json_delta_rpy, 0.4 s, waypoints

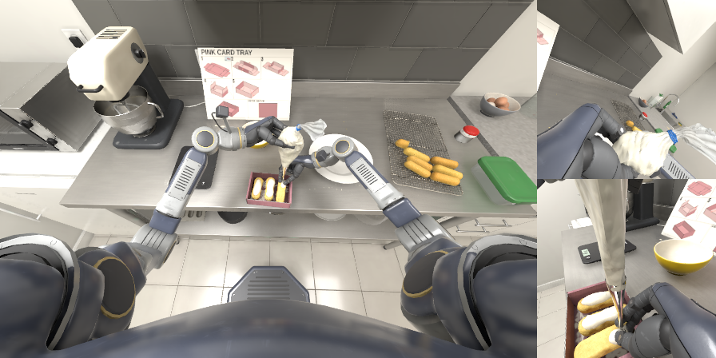R 460 -59 52, -45 46 -76, 71 71 0, 1, tips 16 39 125, 24 55 126, 6 54 125, -10 41 64, -21 39 58. L 470 -69 262, -36 -91 -19, -93 37 -4, 6, tips 13 -26 125, 24 -47 125, 6 -47 126, -10 -42 60, -21 -41 55. Base. Head 0 58. Camera 103 -1 639, 53 0 -85, 0 -100 0

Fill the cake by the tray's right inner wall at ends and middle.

{"right": {"position": {"x": -1.0, "y": -0.3, "z": 4.3}, "rotation": {"roll": -0.1, "pitch": 0.0, "yaw": 0.0}, "grip": 0.00, "thumb": {"thumb_x": -0.4, "thumb_y": 1.5, "thumb_z": -0.4}, "index": {"index_x": -0.4, "index_y": -1.4, "index_z": -0.4}, "middle": {"middle_x": 0.8, "middle_y": 0.1, "middle_z": -0.2}, "ring": {"ring_x": 0.0, "ring_y": 0.0, "ring_z": 1.0}, "little": {"little_x": 0.3, "little_y": -0.1, "little_z": 0.2}}, "left": {"position": {"x": -0.1, "y": -0.1, "z": 8.4}, "grip": 0.00, "thumb": {"thumb_x": 2.3, "thumb_y": -8.1, "thumb_z": -1.3}, "index": {"index_x": -1.2, "index_y": 3.2, "index_z": -1.0}, "middle": {"middle_x": 0.1, "middle_y": 3.9, "middle_z": -1.3}, "ring": {"ring_x": -0.1, "ring_y": 0.1, "ring_z": -0.9}, "little": {"little_x": 0.4, "little_y": 0.0, "little_z": 0.2}}}
